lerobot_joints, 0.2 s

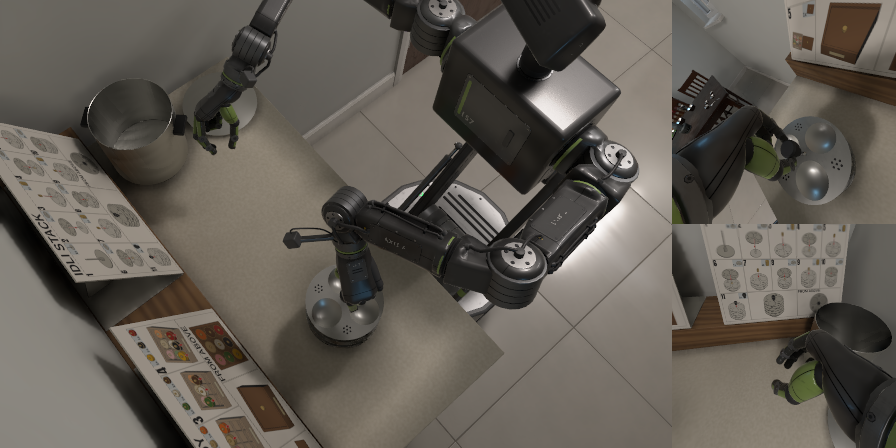R joints 93 85 -95 111 -109 45 -106, 507 -366 190, 24 49 -84, 88 -47 -2, 25, tips 15 27 124, 23 66 125, 6 67 125, -10 40 66, -21 39 59. L joints 106 8 -106 83 84 -104 136, 514 60 189, -2 -4 -100, -40 -92 5, 15, tips 15 -25 124, 15 -65 125, 7 -45 62, -10 -43 56, -22 -42 51. Torso joints 419. Base. Camera 761 267 1349, -26 -27 -93, -76 65 2
{"right_j1.pos": 93.5, "right_j2.pos": 84.6, "right_j3.pos": -95.0, "right_j4.pos": 111.2, "right_j5.pos": -109.3, "right_j6.pos": 44.9, "right_j7.pos": -105.6, "right_grip.pos": 26, "right_thumb_x.pos": 14.7, "right_thumb_y.pos": 26.8, "right_thumb_z.pos": 124.1, "right_index_x.pos": 23.4, "right_index_y.pos": 66.3, "right_index_z.pos": 125.4, "right_middle_x.pos": 5.9, "right_middle_y.pos": 66.9, "right_middle_z.pos": 124.7, "right_ring_x.pos": -9.6, "right_ring_y.pos": 39.8, "right_ring_z.pos": 65.6, "right_little_x.pos": -21.3, "right_little_y.pos": 39.1, "right_little_z.pos": 59.3, "left_j1.pos": 106.0, "left_j2.pos": 8.4, "left_j3.pos": -105.9, "left_j4.pos": 82.8, "left_j5.pos": 84.4, "left_j6.pos": -104.4, "left_j7.pos": 136.2, "left_grip.pos": 15, "left_thumb_x.pos": 15.3, "left_thumb_y.pos": -25.1, "left_thumb_z.pos": 124.4, "left_index_x.pos": 15.0, "left_index_y.pos": -64.7, "left_index_z.pos": 125.4, "left_middle_x.pos": 6.9, "left_middle_y.pos": -44.8, "left_middle_z.pos": 62.3, "left_ring_x.pos": -10.1, "left_ring_y.pos": -43.2, "left_ring_z.pos": 56.1, "left_little_x.pos": -21.7, "left_little_y.pos": -41.6, "left_little_z.pos": 51.0, "t1.pos": 418.9, "forward.pos": 0.0, "left.pos": 0.0, "turn_left.pos": 0.0}

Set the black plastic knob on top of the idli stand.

{"right_j1.pos": 93.4, "right_j2.pos": 84.6, "right_j3.pos": -95.0, "right_j4.pos": 111.2, "right_j5.pos": -109.3, "right_j6.pos": 44.9, "right_j7.pos": -105.6, "right_grip.pos": 26, "right_thumb_x.pos": 14.7, "right_thumb_y.pos": 26.8, "right_thumb_z.pos": 124.1, "right_index_x.pos": 23.4, "right_index_y.pos": 66.1, "right_index_z.pos": 125.5, "right_middle_x.pos": 5.9, "right_middle_y.pos": 66.8, "right_middle_z.pos": 124.8, "right_ring_x.pos": -9.7, "right_ring_y.pos": 40.0, "right_ring_z.pos": 64.9, "right_little_x.pos": -21.2, "right_little_y.pos": 39.1, "right_little_z.pos": 58.8, "left_j1.pos": 105.4, "left_j2.pos": 7.8, "left_j3.pos": -106.1, "left_j4.pos": 82.0, "left_j5.pos": 84.1, "left_j6.pos": -104.0, "left_j7.pos": 136.1, "left_grip.pos": 0, "left_thumb_x.pos": 16.3, "left_thumb_y.pos": -39.1, "left_thumb_z.pos": 121.4, "left_index_x.pos": 17.0, "left_index_y.pos": -51.7, "left_index_z.pos": 122.4, "left_middle_x.pos": 6.9, "left_middle_y.pos": -44.8, "left_middle_z.pos": 62.2, "left_ring_x.pos": -10.1, "left_ring_y.pos": -43.7, "left_ring_z.pos": 55.6, "left_little_x.pos": -21.3, "left_little_y.pos": -41.6, "left_little_z.pos": 50.9, "t1.pos": 418.9, "forward.pos": 0.0, "left.pos": -0.1, "turn_left.pos": 0.0}
